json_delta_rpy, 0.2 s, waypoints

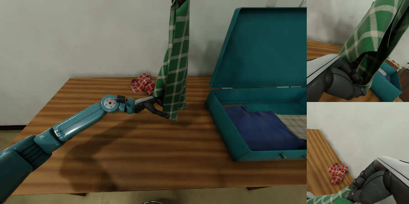R 524 -53 472, 0 0 -100, 95 32 0, 0, tips 15 35 125, 21 49 125, 4 49 125. L 471 -56 137, -53 -81 -26, -83 55 0, 0, tips 14 -39 125, 22 -50 125, 4 -50 126. Base. Head 0 46. Camera 204 0 478, 70 0 -72, 0 -100 0

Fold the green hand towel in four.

{"right": {"position": {"x": 0.0, "y": 0.0, "z": 0.2}, "thumb": {"thumb_x": 1.2, "thumb_y": 12.1, "thumb_z": -3.6}, "index": {"index_x": -0.8, "index_y": -6.5, "index_z": -2.2}, "middle": {"middle_x": 0.3, "middle_y": -2.8, "middle_z": -1.4}}, "left": {"position": {"x": -0.1, "y": 0.0, "z": -0.1}, "thumb": {"thumb_x": 1.8, "thumb_y": -13.2, "thumb_z": -4.4}, "index": {"index_x": -1.4, "index_y": 7.7, "index_z": -3.3}, "middle": {"middle_x": 0.3, "middle_y": 4.3, "middle_z": -2.3}}, "base": {"forward": 0.0, "left": -0.2, "turn_left": 0.0}, "head": {"pan": 0.0, "tilt": -0.1}}
